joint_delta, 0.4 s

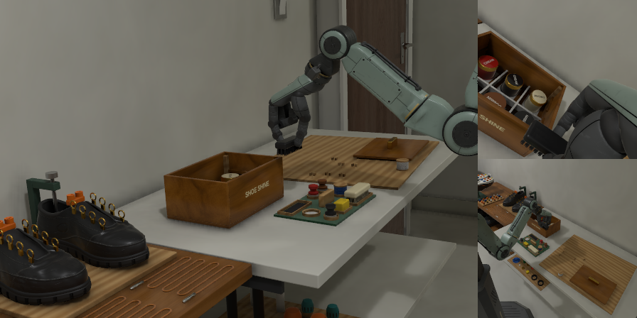R joints 38 13 117 -6 -93 7, 507 -334 154, 0 -1 -100, 67 -74 0, 13, tips 20 34 148, 20 80 149, 9 54 76, -13 52 68. Torso joints 645. Base. Camera 939 1102 481, -20 -95 -24, -97 22 -5

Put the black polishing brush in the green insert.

R399419477452586588487t501513496i502487497m500500500r500500500 B500500500
